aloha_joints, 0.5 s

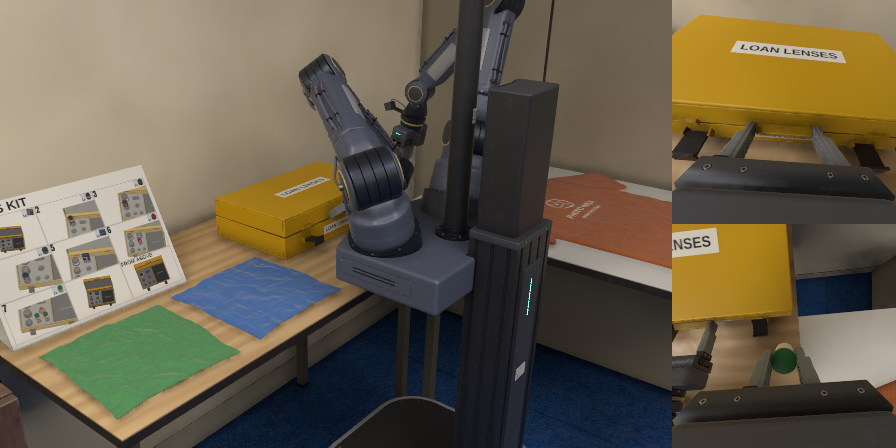R joints 41 4 25 136 -38 27 13, 326 -297 173, 23 1 -97, 2 -100 0, 32. L joints -37 76 25 116 -118 81 152, 375 -98 82, 79 1 -62, 2 -100 0, 80. Torso joints 529. Base. Camera -753 1290 778, 59 -71 -38, -77 -64 0
[-0.637, 1.319, 0.430, 2.021, -2.055, 1.405, 2.655, 0.73, 0.711, 0.068, 0.430, 2.373, -0.667, 0.466, 0.222, 0.29, 0.529, 0.000, 0.000, 0.000]

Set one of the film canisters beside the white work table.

[-0.633, 1.315, 0.430, 2.025, -2.056, 1.403, 2.654, 0.67, 0.658, 0.292, 0.233, 2.476, -1.506, 0.274, 0.950, 0.27, 0.529, 0.000, 0.000, 0.000]
